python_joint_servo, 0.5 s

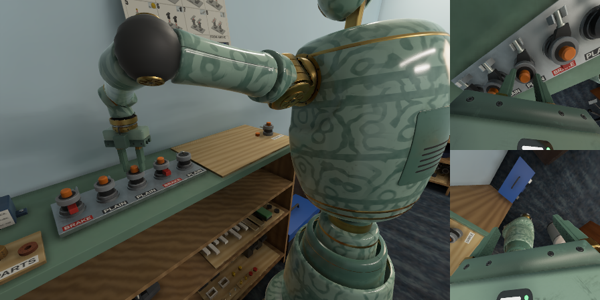R joints 137 79 -113 121 -119 119 -157, 409 -377 177, 0 0 -100, -38 -93 0, 110. L joints 56 110 -62 105 124 -83 -10, 323 586 77, 0 0 -100, -51 -86 0, 36. Torso joints 232. Base. Camera -303 611 371, 81 -43 -40, -47 -88 -2
right.servo_j([2.398, 1.381, -1.974, 2.109, -2.077, 2.074, -2.743])
right.gripper.move(0.110)
left.servo_j([0.974, 1.921, -1.086, 1.835, 2.166, -1.448, -0.172])
left.gripper.move(0.036)
torso.move(0.232)
base.move(0.000, 0.000, 0.000)

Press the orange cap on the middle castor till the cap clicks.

right.servo_j([2.398, 1.380, -1.973, 2.109, -2.076, 2.074, -2.742])
left.servo_j([0.964, 1.936, -1.027, 1.835, 2.210, -1.518, -0.146])
